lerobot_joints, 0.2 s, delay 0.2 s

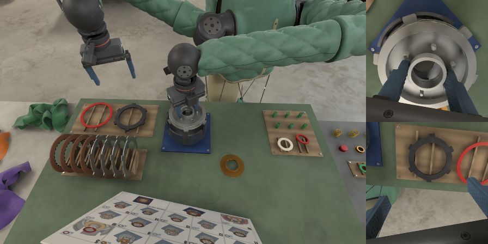R joints 53 130 -40 125 120 -93 5, 326 -667 230, 0 0 -100, 0 -100 0, 110. L joints 114 -17 -90 88 -67 84 -64, 455 -453 131, 0 1 -100, -21 98 1, 51. Torso joints 475. Camera 838 -537 629, -56 10 -82, 24 97 -5
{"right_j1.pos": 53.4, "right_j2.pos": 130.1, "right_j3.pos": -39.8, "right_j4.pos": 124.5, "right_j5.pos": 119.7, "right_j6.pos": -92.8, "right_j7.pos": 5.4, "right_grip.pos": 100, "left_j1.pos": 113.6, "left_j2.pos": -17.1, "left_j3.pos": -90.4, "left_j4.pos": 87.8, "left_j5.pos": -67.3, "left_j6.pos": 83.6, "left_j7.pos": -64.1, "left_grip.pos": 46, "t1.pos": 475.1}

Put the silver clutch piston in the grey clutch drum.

{"right_j1.pos": 53.5, "right_j2.pos": 130.1, "right_j3.pos": -39.9, "right_j4.pos": 124.6, "right_j5.pos": 119.7, "right_j6.pos": -92.7, "right_j7.pos": 5.4, "right_grip.pos": 100, "left_j1.pos": 113.0, "left_j2.pos": -17.5, "left_j3.pos": -90.8, "left_j4.pos": 87.6, "left_j5.pos": -67.9, "left_j6.pos": 83.0, "left_j7.pos": -64.7, "left_grip.pos": 37, "t1.pos": 475.2}
